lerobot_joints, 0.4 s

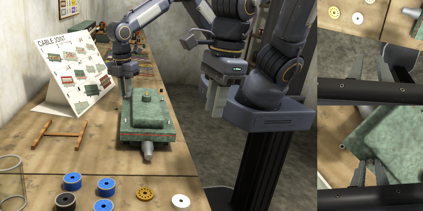R joints -31 63 -15 67 -1 66 157, 531 11 94, -14 2 -99, -71 69 11, 17. L joints 12 12 -17 96 -15 62 -22, 392 434 216, 1 0 -100, 0 -100 0, 26. Torso joints 587. Base. Camera 655 908 427, -25 -89 -38, -97 24 9
{"right_j1.pos": -30.6, "right_j2.pos": 62.7, "right_j3.pos": -15.4, "right_j4.pos": 67.0, "right_j5.pos": -0.8, "right_j6.pos": 65.9, "right_j7.pos": 157.4, "right_grip.pos": 16, "left_j1.pos": 11.7, "left_j2.pos": 12.5, "left_j3.pos": -17.3, "left_j4.pos": 96.5, "left_j5.pos": -15.5, "left_j6.pos": 62.4, "left_j7.pos": -22.2, "left_grip.pos": 23, "t1.pos": 587.4, "forward.pos": 0.0, "left.pos": 0.0, "turn_left.pos": 0.0}

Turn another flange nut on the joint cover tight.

{"right_j1.pos": -24.9, "right_j2.pos": 61.3, "right_j3.pos": -5.0, "right_j4.pos": 67.1, "right_j5.pos": -10.8, "right_j6.pos": 66.6, "right_j7.pos": 113.2, "right_grip.pos": 16, "left_j1.pos": 11.7, "left_j2.pos": 12.5, "left_j3.pos": -17.3, "left_j4.pos": 96.5, "left_j5.pos": -15.4, "left_j6.pos": 62.4, "left_j7.pos": -22.2, "left_grip.pos": 23, "t1.pos": 587.4, "forward.pos": 0.0, "left.pos": -0.1, "turn_left.pos": 0.0}
